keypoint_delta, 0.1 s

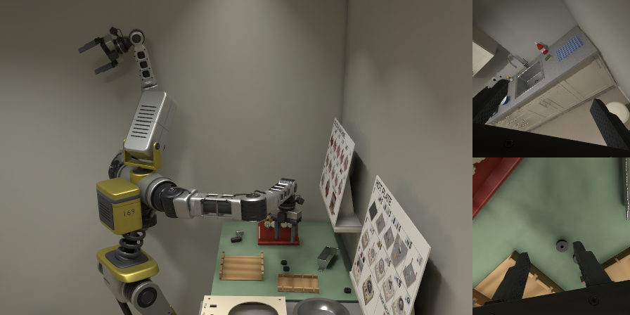R 181 849 1726, -3 100 -4, 85 1 -53, 58. L -582 182 1952, -90 42 -11, 28 75 60, 110. Base. Camera 1806, 0 29 96, 100 1 0

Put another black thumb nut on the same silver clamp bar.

R494522468512500519494500496 L500500500
